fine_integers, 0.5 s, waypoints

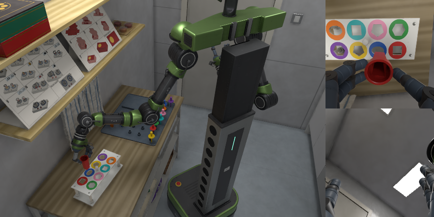R 303 -220 1352, 19 -1 98, -98 1 19, 126, tips 0 -75 146, 12 74 147, -12 74 147. L 121 802 1003, 1 -1 -100, -48 88 -2, 39, tips 0 29 146, 12 -28 147, -12 -28 146. Base. Camera -906 925 2122, 67 -40 -63, -51 -86 1
30298,-22034,135183,1570,1500,15575,12610,0,-7490,14556,1151,7366,14673,-1151,7366,14673,12142,80245,100280,-7757,30403,-235,3945,0,2852,14574,1151,-2800,14673,-1151,-2806,14639,0,0,0

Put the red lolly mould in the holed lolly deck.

30277,-22005,135188,1578,1485,15572,12610,0,-7483,14560,1151,7361,14675,-1152,7361,14675,8632,84867,97102,-9416,29899,-61,2454,0,2325,14483,1152,-2337,14597,-1151,-2437,14567,12,-9,-1
